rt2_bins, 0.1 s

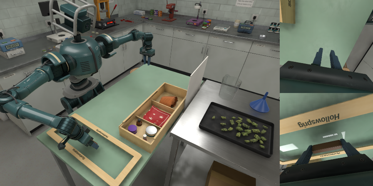R 442 -359 44, 0 38 -92, -100 2 0, 90. L 329 368 171, 0 -1 -100, -100 -1 0, 25. Base. Camera 963 -664 763, -45 67 -59, 83 56 0

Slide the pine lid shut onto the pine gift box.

0 133 125 141 128 128 116 67 128 128 128 128 128 128 197 128 128 128
